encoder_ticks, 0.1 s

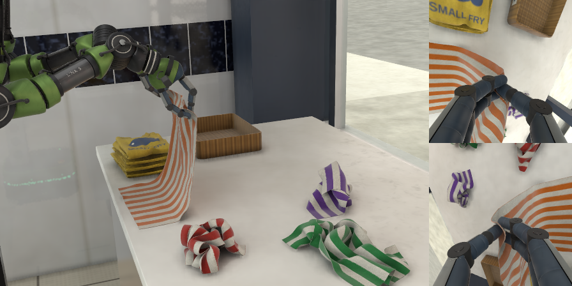R joints -23 -18 126 -35 -50 -142, 482 -134 293, 44 -3 -90, -89 11 -44, 0, tips 0 -5 146, 12 5 148, -12 4 147. L joints -25 -18 125 -39 -52 -138, 478 130 292, 44 4 -90, 89 14 44, 0, tips 0 2 144, 12 1 146, -12 -3 148. Torso joints 841. Base. Camera 147 -1485 644, 27 91 -30, 95 -30 -5
1786,1845,3477,1648,1479,436,0,0,-5,146,12,5,148,-12,4,147,1764,1846,3475,1610,1455,481,0,0,2,144,12,1,146,-12,-3,148,841,0,0,2048

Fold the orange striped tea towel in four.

1787,1846,3475,1649,1479,435,0,0,20,130,12,-19,136,-12,-15,136,1765,1847,3473,1611,1456,480,0,0,-19,130,12,18,136,-12,19,136,841,0,0,2048
